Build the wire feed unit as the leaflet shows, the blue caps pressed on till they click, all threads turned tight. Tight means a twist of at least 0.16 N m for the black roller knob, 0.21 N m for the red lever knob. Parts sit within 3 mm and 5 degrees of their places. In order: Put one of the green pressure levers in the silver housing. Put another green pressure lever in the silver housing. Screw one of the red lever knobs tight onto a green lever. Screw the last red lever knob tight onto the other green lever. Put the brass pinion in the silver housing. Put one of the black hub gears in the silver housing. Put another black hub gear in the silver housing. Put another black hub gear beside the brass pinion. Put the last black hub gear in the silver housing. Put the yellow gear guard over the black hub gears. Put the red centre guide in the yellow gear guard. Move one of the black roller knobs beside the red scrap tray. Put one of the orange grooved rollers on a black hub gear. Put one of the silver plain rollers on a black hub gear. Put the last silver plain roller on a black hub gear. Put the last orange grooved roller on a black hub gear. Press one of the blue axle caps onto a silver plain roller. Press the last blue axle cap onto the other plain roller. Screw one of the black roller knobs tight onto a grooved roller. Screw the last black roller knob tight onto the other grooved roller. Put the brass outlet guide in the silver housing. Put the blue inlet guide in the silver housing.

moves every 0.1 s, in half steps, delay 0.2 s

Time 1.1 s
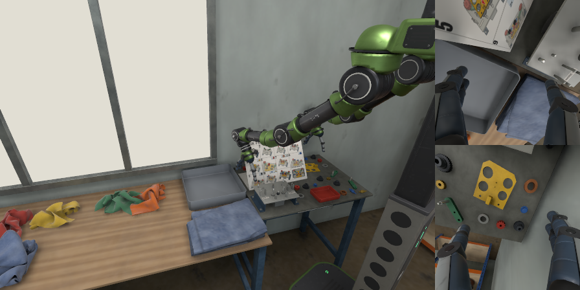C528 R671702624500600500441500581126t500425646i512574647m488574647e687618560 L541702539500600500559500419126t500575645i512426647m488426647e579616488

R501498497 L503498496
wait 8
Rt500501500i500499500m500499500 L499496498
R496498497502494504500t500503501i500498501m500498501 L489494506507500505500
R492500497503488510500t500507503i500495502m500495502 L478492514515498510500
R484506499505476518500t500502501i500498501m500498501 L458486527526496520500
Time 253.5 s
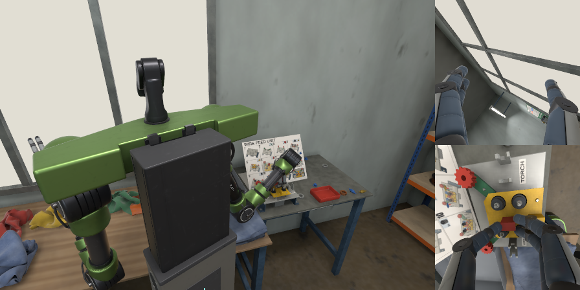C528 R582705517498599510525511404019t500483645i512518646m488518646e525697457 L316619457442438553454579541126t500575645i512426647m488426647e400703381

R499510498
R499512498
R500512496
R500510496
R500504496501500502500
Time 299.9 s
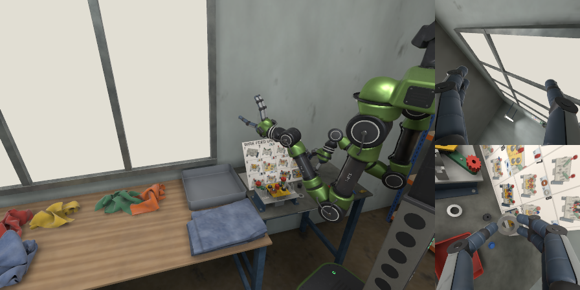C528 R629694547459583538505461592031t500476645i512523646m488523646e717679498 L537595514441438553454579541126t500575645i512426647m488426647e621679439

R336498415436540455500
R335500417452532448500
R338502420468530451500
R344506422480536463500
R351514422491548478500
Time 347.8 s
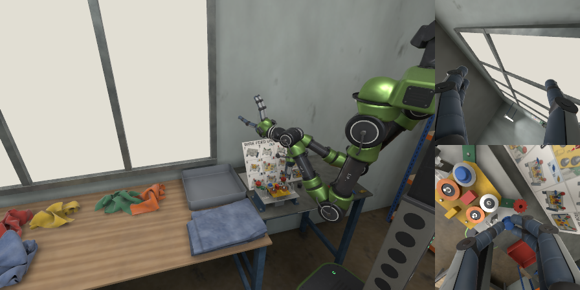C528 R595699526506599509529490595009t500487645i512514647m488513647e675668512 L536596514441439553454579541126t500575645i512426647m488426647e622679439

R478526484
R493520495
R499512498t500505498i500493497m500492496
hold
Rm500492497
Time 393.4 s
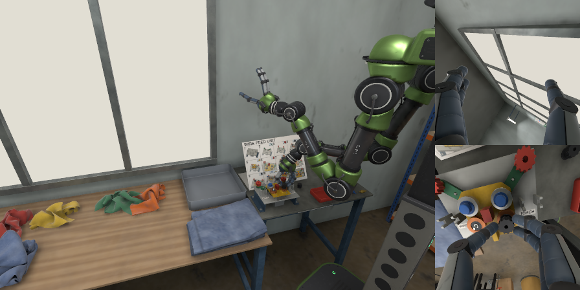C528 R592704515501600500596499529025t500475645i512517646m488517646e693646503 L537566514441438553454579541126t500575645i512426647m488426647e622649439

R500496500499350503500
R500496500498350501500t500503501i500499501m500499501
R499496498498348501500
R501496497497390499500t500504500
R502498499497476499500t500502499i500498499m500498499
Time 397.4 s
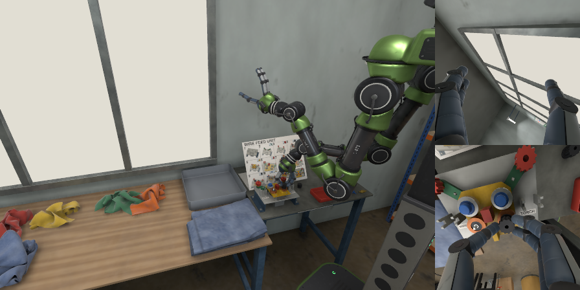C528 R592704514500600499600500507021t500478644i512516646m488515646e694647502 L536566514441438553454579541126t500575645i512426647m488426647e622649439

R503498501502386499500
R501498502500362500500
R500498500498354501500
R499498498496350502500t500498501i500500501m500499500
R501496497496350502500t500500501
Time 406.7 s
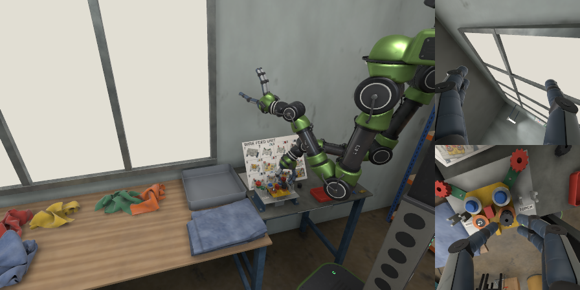C528 R592698514500600500600500508031t500476646i512523646m488524647e695647501 L536566514441438553454579541126t500575645i512426647m488426647e622649439

R565484568500454500500
R590522595500436500500
R601552607500426500500
R605572610498424501500
R605580610498424501500
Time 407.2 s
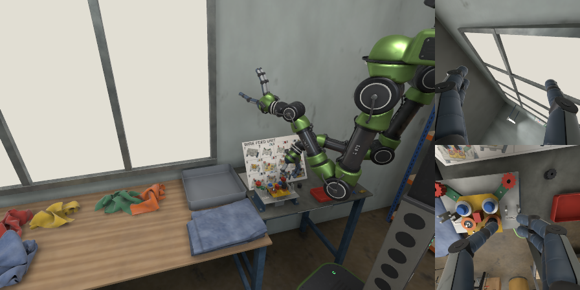C528 R604697526500600500593500537031t500476646i512523646m488524647e701648503 L536566514441438553454579541126t500575645i512426647m488426647e622649439

R600578605498426501500
R594576597500430500500
R575570578500442500500
R556562559500458500500
R534550534500474500500
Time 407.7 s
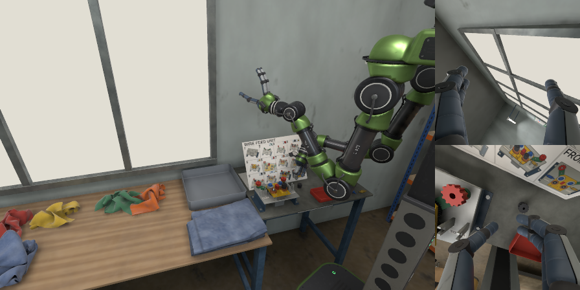C528 R624713546500600499565501576031t500476646i512523646m488524647e704648508 L536566514441438553454579541126t500575645i512426647m488426647e622649439

R520538517
R509524504
hold
hold
hold
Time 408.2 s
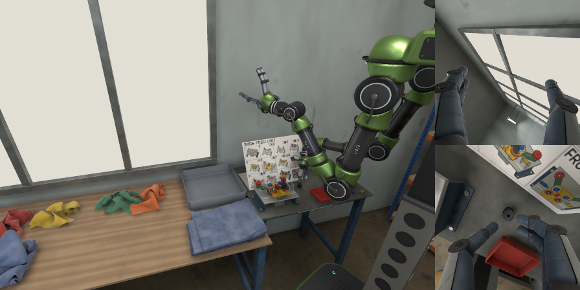C528 R628720550500600499556501583031t500476646i512523646m488524647e703648510 L537566514441438553454579541126t500575645i512426647m488426647e622649439

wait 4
R500498500
hold
hold
hold
R500518500503500501500
R500538500
R500550500
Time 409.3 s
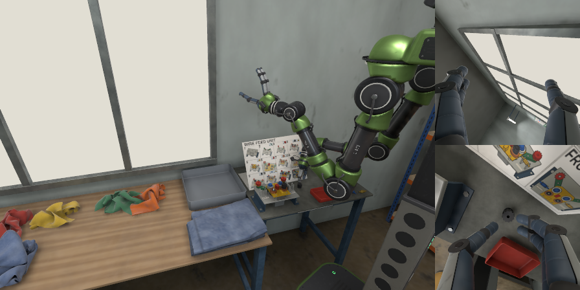C528 R628721551500600499556501583031t500476646i512523646m488524647e702648511 L537566514441438553454579541126t500575645i512426647m488426647e622649439

R502550499
R502540499
R502528499t500505500i500496501m500495500
R502516499t500506500i500496501m500494500
Rt500506500i500495500m500494500
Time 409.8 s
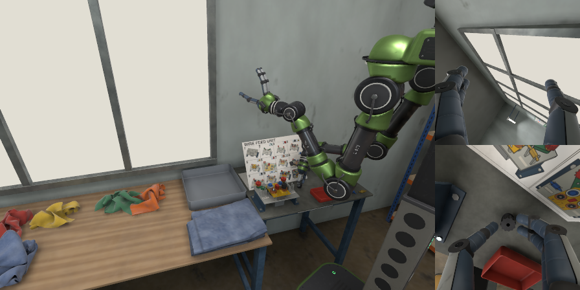C528 R628730551500600500556500583029t500476646i512523647m488523647e700647512 L536566514441438553454579541126t500575645i512426647m488426647e622649439

R502502499t500503500i500494500m500494500
Rt500504499i500497499m500496499
Rt500508497i500495498m500493497
Rt500512495i500493497m500491496
hold
Rt500507498i500496499m500493498
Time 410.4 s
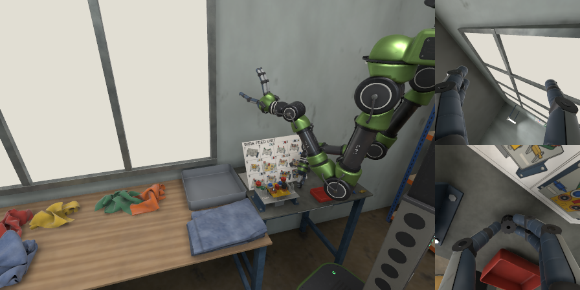C528 R628731551500600500556500583020t500481645i512517646m488519647e700647512 L537566514441438553454579541126t500575645i512426647m488426647e622649439

Rt500506498
hold
R501486497500498500500
R497464495500496500500
R482432482500490500500
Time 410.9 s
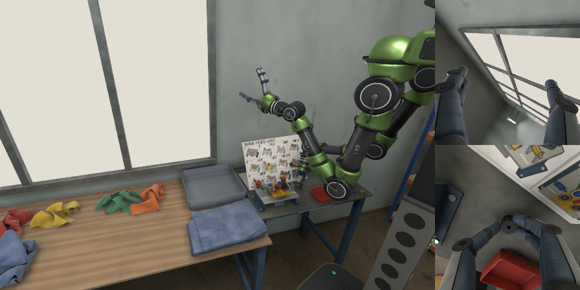C528 R628731551500600500556500583020t500482645i512517647m488519647e700647512 L537566514441438553454579541126t500575645i512426647m488426647e622649439

R462400466502480499500
R442378449502472499500
R429366438502464499500t500507497i500495498m500492497
R420364429500460500500t500508497i500494498m500491497
R413366424500456500500t500509497m500490497
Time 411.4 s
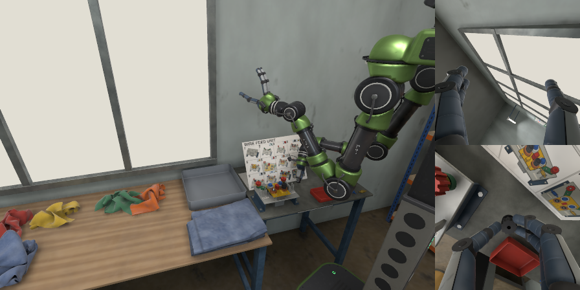C528 R620712544500600501544499590020t500482645i512517647m488519647e698647511 L537566514441438553454579541126t500575645i512426647m488426647e622649439

R404380417500452500500i500494498
R395400408499448498500
R386434399499442498500
R378474392500438500500t500507497i500495498m500492497
R379510394500440500500t500506499i500496499m500493498
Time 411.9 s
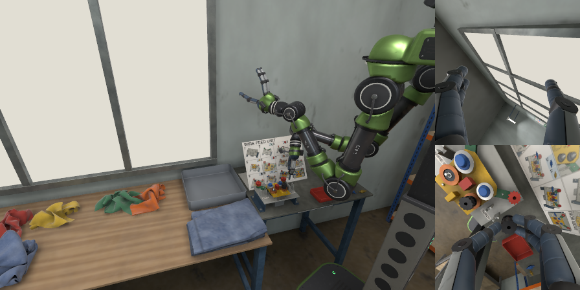C528 R600690529500600502512498599019t500482645i512517646m488519647e682641512 L537566514441438553454579541126t500575645i512426647m488426647e622649439

R390534402500444500500t500507498i500496498m500492497
R412542422500454500500t500508497i500495498m500491497
R439542444501468502500t500510497i500494498
R464538467501480502500m500491497
R484534483
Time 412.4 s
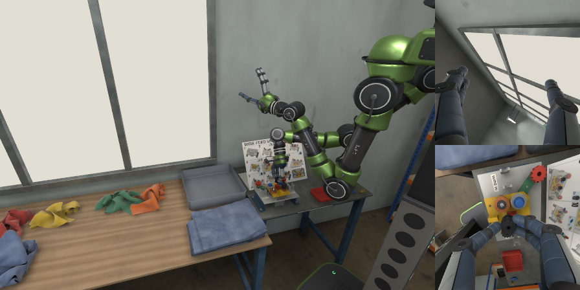C528 R578695511500600502476498597019t500482645i512517646m488519646e658627510 L536566514441438553454579541126t500575645i512426647m488426647e622649439

R496524493
Rt500508497i500495498m500492497
Rt500506498i500497499m500493498
hold
hold
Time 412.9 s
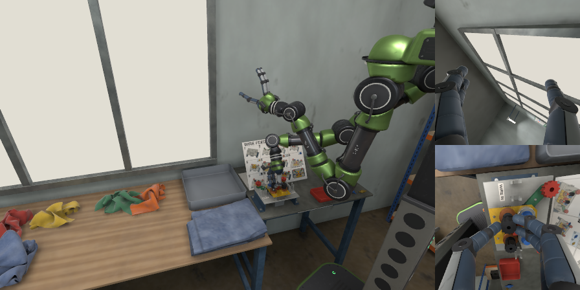C528 R576700509500600503472497596020t500482645i512517646m488519647e654624509 L536566514441438553454579541126t500575645i512426647m488426647e622649439

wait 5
R504498500
hold
hold
hold
hold
R503500501
R503502501498500501500
R503504501
R504506500
R504508498
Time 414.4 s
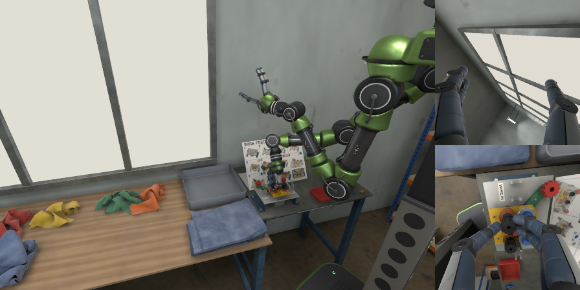C528 R576701510500600502472498596020t500482645i512517646m488519647e654624510 L536566514441438553454579541126t500575645i512426647m488426647e622649439

R504510498
R504512498
R503510501501506502500
R504506503498538501500
R505502504496578500500
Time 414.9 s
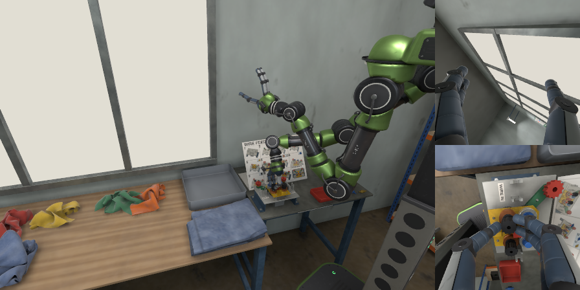C528 R576703510500600502472498596020t500482645i512517646m488519647e653623510 L536566514441438553454579541126t500575645i512426647m488426647e622649439

R505502504496610500500
R505502504496624502500t500508497i500496499m500491497
R505502502498630501500t500510497i500495499
R505500502498630501500t500510496m500491497
R504500500498632501500
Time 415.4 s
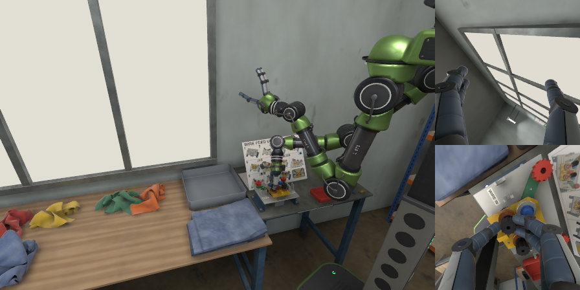C528 R576703510500600501529499596020t500481645i512516646m488518646e666634508 L536566514441438553454579541126t500575645i512426647m488426647e622649439

R506500499499632503500
R506500499499632503500
R506500499499624503500t500508498i500497499m500494498
R505500497499592503500t500503500i500499500m500498500
R505500497499548503500t500499500i500501500m500501500
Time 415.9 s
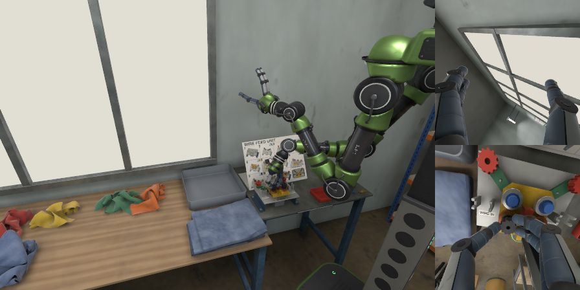C528 R576703510501600500593499538019t500481645i512516646m488518646e678641503 L536566514441438553454579541126t500575645i512426647m488426647e622649439

R505502497501484502500t500498500i500503500m500503500
R504502498501428502500t500498499i500503500m500503500
R504502498500388500500
R500498500501364502500
R500496500499354503500i500501500
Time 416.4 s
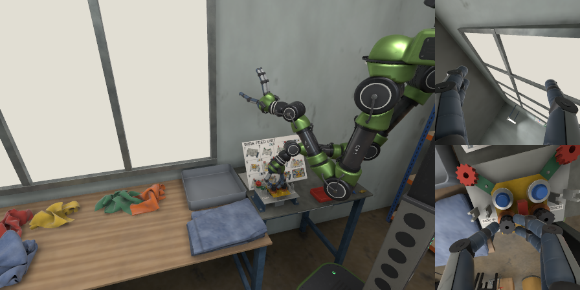C528 R576704510501600500595499530026t500477645i512518646m488520646e678641504 L536566514441438553454579541126t500575645i512426647m488426647e622649439

R500496500499350503500t500498500i500499500m500499500
R500496500498350501500t500498501i500497500m500496500
R499496498498350501500
R501494497497382499500i500501500m500499500
R503494496497426499500t500504499i500498499m500498499
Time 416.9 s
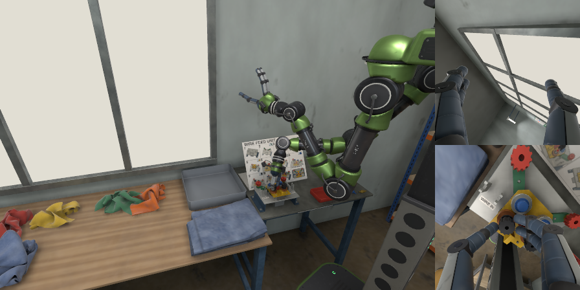C528 R576704510499600501527499596027t500475645i512518646m488519646e663631509 L536566514441438553454579541126t500575645i512426647m488426647e622649439

Rt500505500i500499500m500501500
Rt500505500
Rt500504500i500501500
Rt500501500i500499500m500499500
R503498501500514500500t500505498i500494498m500494498
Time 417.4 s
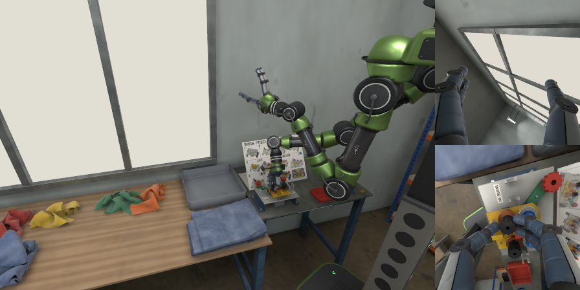C528 R576704510499600500485500599023t500479646i512518647m488519646e656626510 L536566514441438553454579541126t500575645i512426647m488426647e622649439

R501498502500556500500t500511496i500489497m500490497
R503500501500598500500t500516493i500486495m500486495
R504498500500630500500
R504498500498644501500t500516494
R504498500498650501500
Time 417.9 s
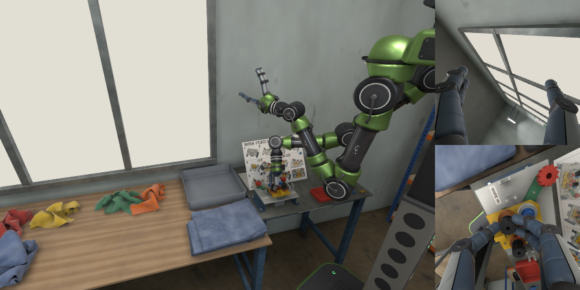C528 R576704510500600501516499599018t500481645i512515646m488517646e664632509 L536566514441438553454579541126t500575645i512426647m488426647e622649439

R504498500499650503500
R506496499499646503500
R505496497500634504500t500512496i500491497m500491497
R504496498500598504500t500504499i500497499m500497499
R503496496500550504500t500499500i500501500m500501500
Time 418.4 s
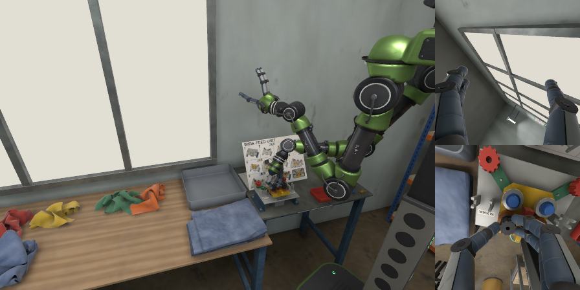C528 R576704510501600500592499539018t500480645i512515646m488516646e678641503 L536566514441438553454579541126t500575645i512426647m488426647e622649439

R503498496501484502500t500498500i500502500m500502500
R504498498502428499500t500498500i500503500m500503500
R502498499502386499500
R502498499500364500500t500500499
R500498500498354501500
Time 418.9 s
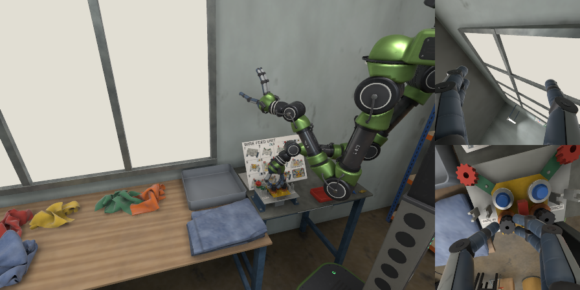C528 R576704510500600500595499530025t500477645i512518646m488519646e678641504 L537566514441438553454579541126t500575645i512426647m488426647e622649439

R500498500496350502500t500499500i500499500m500499500
R500496500496350502500i500497501m500496501
R502496499498352501500t500498501
R501494497498416501500t500500501i500499500m500501500
R504496498497504499500t500507498i500496498m500497498
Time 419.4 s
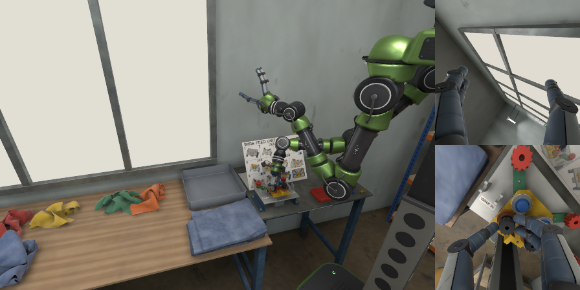C528 R576704510500600501527499596025t500476645i512517647m488519647e663631509 L536566514441438553454579541126t500575645i512426647m488426647e622649439

R504498498497584499500t500505500i500499500m500499500
R504498500499628498500t500504500m500500501
R506496499500644500500t500502499i500497499m500497499
R506498499498650501500t500509497i500492497m500492497
R504498498499648503500t500515494i500487495m500488495
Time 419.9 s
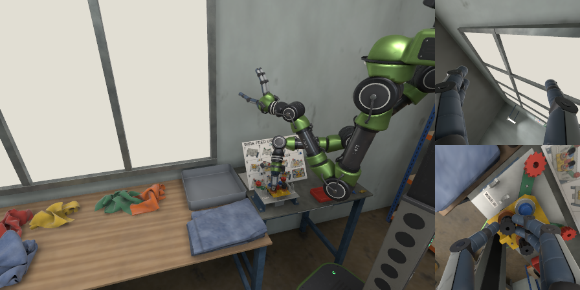C528 R576704510501600500544499590022t500479645i512516647m488518647e669636508 L536566514441438553454579541126t500575645i512426647m488426647e622649439

R501498497499644503500t500516493
R501496497500618504500t500508497i500495498m500496498
R501496497500578504500t500499500i500501500m500501500
R502496499502518504500t500497501i500502500m500502500
R502496499501454502500t500496500i500503500m500503500
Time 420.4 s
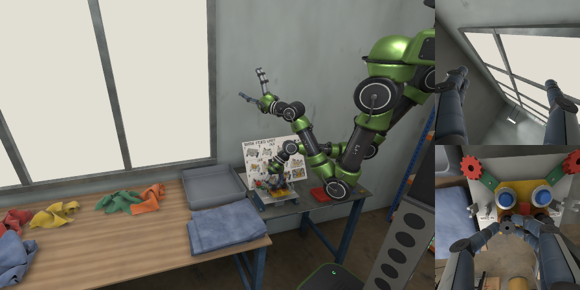C528 R576704510501600499599499517019t500479644i512515646m488516646e679641502 L536566514441438553454579541126t500575645i512426647m488426647e622649439

R502498499503404501500t500497500
R500498500501374502500
R500498500499358503500t500501500i500504500m500503500
R500498500498352501500t500502501i500504500m500503501
R500496500498350501500t500503501i500497500m500497501
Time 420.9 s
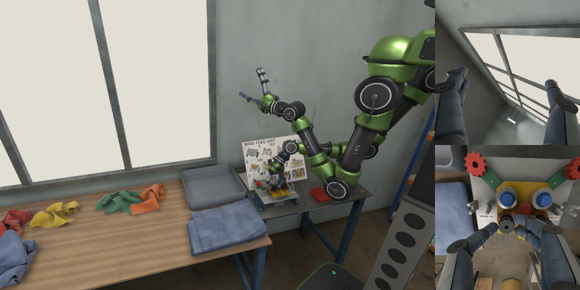C528 R576704510501600501584499555027t500475645i512518646m488519646e674639505 L536566514441438553454579541126t500575645i512426647m488426647e622649439

R499496498498350501500t500504500
R501496497496376500500t500505500m500495500
R504496498497458499500t500501500i500501500m500499500
R504496500497546499500t500506498i500497499m500496498
R504496500500610500500t500512495i500492497m500491496
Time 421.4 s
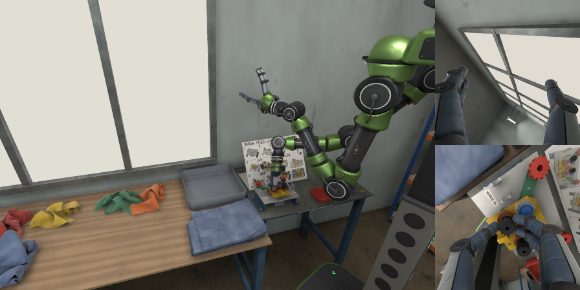C528 R576704510499600501503500600022t500479646i512517647m488518647e659628510 L536566514441438553454579541126t500575645i512426647m488426647e622649439

R504496500498638501500t500517493i500488496m500487495
R506496499498648501500
R504496500498650501500i500489496m500487496
R504496498499648503500m500488496
R503494496500636504500t500512495i500492497m500491497
